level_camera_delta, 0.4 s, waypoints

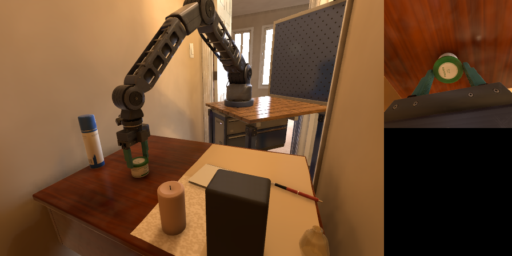R -210 299 584, 0 100 0, 43 0 90, 71. Camera 361, -1 31 95, 100 5 0

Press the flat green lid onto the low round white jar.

R501507500500500500523
